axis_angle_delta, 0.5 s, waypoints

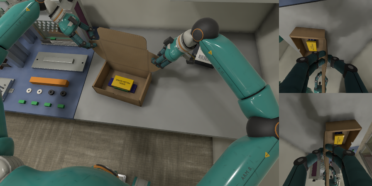R 601 -91 959, 10 58 -81, -99 16 -1, 0, tips 0 -10 146, 12 7 147, -12 7 147. L 633 197 962, -2 -59 -81, 100 -6 2, 1, tips 0 10 146, 12 -7 147, -12 -8 147. Base. Camera 208 -162 1505, 39 17 -90, 24 -97 -8

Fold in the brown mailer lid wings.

right position: -1.7 0.8 0.0; rotation: -0.08 0.44 -0.89 24.4; thumb: 0.0 2.5 -1.6; index: 0.0 -2.0 -1.1; middle: 0.0 -2.0 -1.2
left position: -2.0 -0.4 0.0; rotation: 0.18 0.40 0.90 24.2; gripper: 0.0; thumb: 0.0 -2.6 -1.6; index: 0.0 2.0 -1.1; middle: 0.0 1.9 -1.0
